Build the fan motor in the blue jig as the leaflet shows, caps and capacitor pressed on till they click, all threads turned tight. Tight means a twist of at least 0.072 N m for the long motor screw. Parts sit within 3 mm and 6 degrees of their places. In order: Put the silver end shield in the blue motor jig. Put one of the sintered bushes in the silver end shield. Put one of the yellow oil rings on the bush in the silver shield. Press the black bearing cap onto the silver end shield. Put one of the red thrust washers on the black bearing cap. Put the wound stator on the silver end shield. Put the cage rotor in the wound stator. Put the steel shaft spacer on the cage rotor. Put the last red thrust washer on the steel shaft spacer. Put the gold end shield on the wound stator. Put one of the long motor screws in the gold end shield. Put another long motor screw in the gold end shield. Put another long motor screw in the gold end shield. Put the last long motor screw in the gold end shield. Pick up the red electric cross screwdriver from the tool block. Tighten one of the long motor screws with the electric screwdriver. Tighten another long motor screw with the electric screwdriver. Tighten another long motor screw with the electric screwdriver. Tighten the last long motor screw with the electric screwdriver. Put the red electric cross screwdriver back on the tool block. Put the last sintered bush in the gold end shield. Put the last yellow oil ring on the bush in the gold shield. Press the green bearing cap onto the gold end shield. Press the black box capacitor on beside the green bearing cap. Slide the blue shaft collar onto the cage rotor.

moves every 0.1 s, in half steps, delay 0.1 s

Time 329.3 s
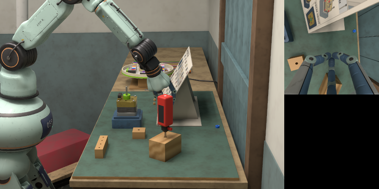C517 R528636665537590522578483439004t500490646i509505647m491505647e440524671

R557520491492468481500
R559520493492468481500
R560520497490468481500
R558520499490470479500
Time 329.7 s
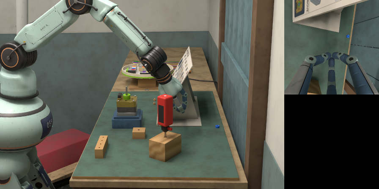C517 R541641663543586526587469461004t500490646i509505647m491505647e447534668

R558520499490470479500
R558522499490470479500
R560522499490470479500
R562522505488472479500
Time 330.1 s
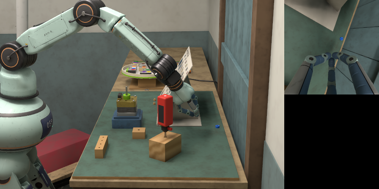C517 R554645663549582531587453485004t500490646i509505647m491505647e454546666

R563524513488474481500
R558526525489480483500
R551526534493486487500
R542522544497492492500
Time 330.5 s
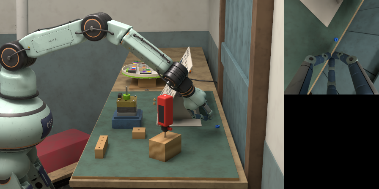C517 R566651668553578533582443502004t500490646i509505647m491505647e460559667

R534518549
R526516544
R519512534
R510506519500500500500
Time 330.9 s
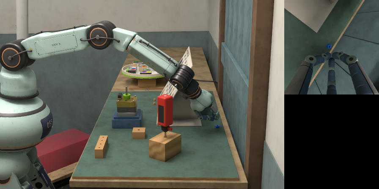C517 R572654678554577533581442504004t500490646i509505647m491505647e463566672

hold
R500500500
hold
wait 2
R508504505498500500500
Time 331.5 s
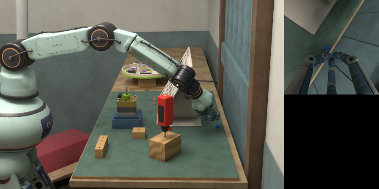C517 R573654678554577533581442504004t500490646i509505647m491505647e463566672

R515510509494498501500
R521518514492496501500
R521524516494496501500
R515522513496498500500
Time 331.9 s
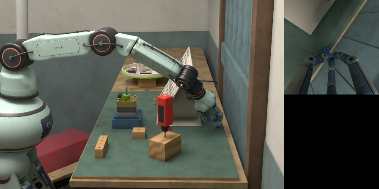C517 R577658681552579531582443508004t500490646i509505647m491505647e465575674

R508516505
hold
hold
hold
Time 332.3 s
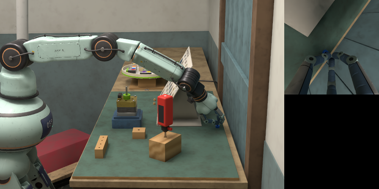C517 R578660682553579530581442509004t500490646i509505647m491505647e465577675

R500504500
R500506500
R498510500
R498510500
R500510500
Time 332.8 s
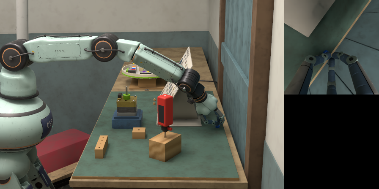C517 R577662682553579530581442509004t500490646i509505647m491505647e465578675

R500500500
hold
Rt500497502
Rt500499501
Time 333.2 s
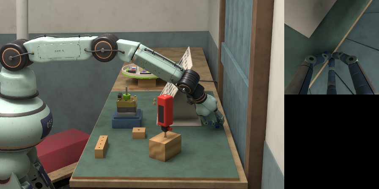C517 R577662682553579530581442509004t500491646i509505647m491505647e465578675

hold
Rt500498501
hold
R496502498500500502500
R489504493498502504500
R475504482496502504500
R464504473494500505500t500497501
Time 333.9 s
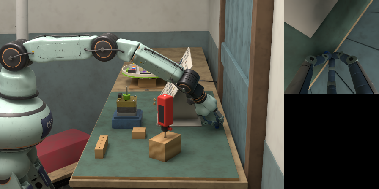C517 R576662681552580529582444509003t500492646i509505647m491505647e465574674

R457502466493500507500t500496502
R455502466493500509500t500495502
R453502468491500509500
R453502468491502509500t500494502
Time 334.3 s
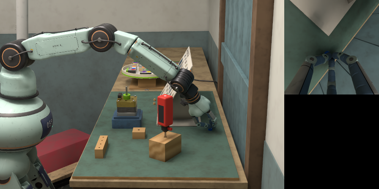C517 R566662673548584525585449511003t500492646i509505647m491505647e462564672

R455502466493502509500
R455502466493500509500t500494502
R453502466493500507500t500493503
R453502466491502507500
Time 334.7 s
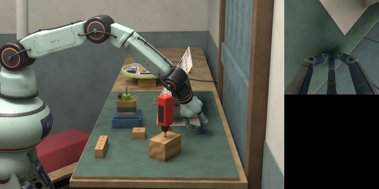C517 R556662666543588520588454513003t500491645i509505647m491505647e459556669

R453502466491502509500
R455504466493500509500t500493503
R460504471493500507500
R470504477493500507500
